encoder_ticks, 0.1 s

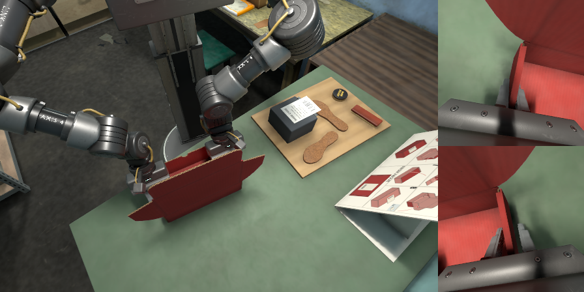R joints 76 32 -121 102 -39 -40 -36, 523 -221 31, 42 4 -91, 9 -100 0, 30. L joints 77 -6 -124 86 -61 -35 10, 502 19 30, 42 4 -90, 9 -100 0, 9. Torso joints 837. Base. Camera 832 -104 727, -52 14 -84, 34 94 -5
2916,2410,672,3210,1602,1589,1644,30,2929,1984,640,3032,1351,1644,2156,9,837,0,0,2048

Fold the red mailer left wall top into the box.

2916,2408,672,3206,1602,1593,1643,30,2911,1982,629,3005,1375,1645,2131,8,837,0,0,2048
